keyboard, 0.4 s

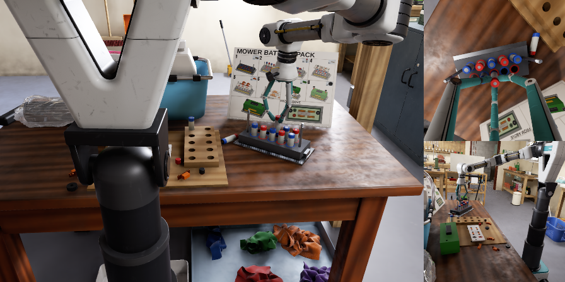R 231 487 1067, -2 100 3, -25 -3 97, 15, tips 0 -13 198, 13 7 199, -11 7 199. Base. Camera 596, 0 47 88, 100 0 0

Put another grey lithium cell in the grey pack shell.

> d1 f9 x15 thumb 0 0 1 middle -1 1 1
